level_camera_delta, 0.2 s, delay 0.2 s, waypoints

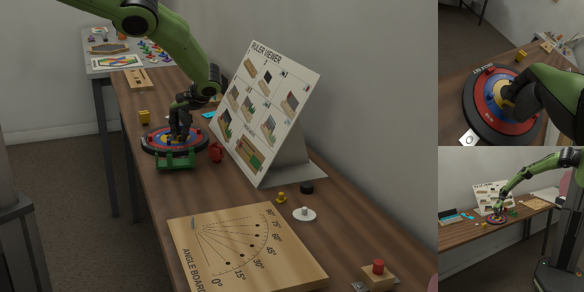R -122 512 1190, -8 100 2, -56 -7 82, 15, tips 15 31 124, 24 61 125, 7 61 125, -10 40 61. Base. Camera 548, -1 42 91, 100 2 0

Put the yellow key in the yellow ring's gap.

R500480510500500500501t500500500i500501500m499502500r500500505
